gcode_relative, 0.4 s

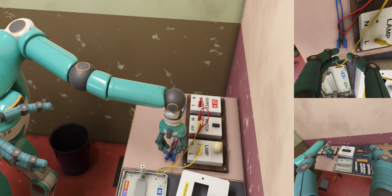R 500 -187 451, 78 53 -35, 50 -85 -17, 126, tips 0 -75 146, 12 74 147, -12 74 147. L 669 182 68, 1 -1 -100, 100 5 1, 18, tips 0 18 145, 12 -17 146, -12 -17 147. Base. Camera 905 -522 998, -31 66 -68, 91 42 0

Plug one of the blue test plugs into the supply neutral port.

T2 G91 G1 X-14.8 Y-6.4 Z-3.5 A0.3 B1.2 C-2.2 S17.6
